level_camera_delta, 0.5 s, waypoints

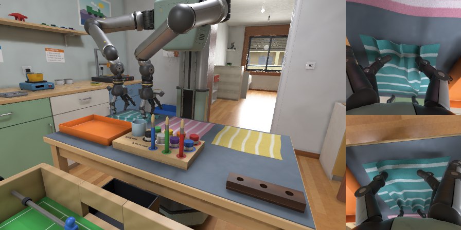R -300 281 1026, 1 100 1, 46 -1 89, 65, tips 0 -45 145, 23 98 133, 0 38 146, -23 102 130. L -128 281 953, 1 100 1, -45 1 -89, 52, tips 0 36 145, 23 -102 129, 0 -34 146, -23 -99 132. Base. Camera 318, 1 29 96, 100 -2 0

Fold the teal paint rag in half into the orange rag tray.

R498500496499500501504t500501500i500505495m500504500r500500499 L501499501500500500501t500501500i500500500m500500500r500497497 B500500500
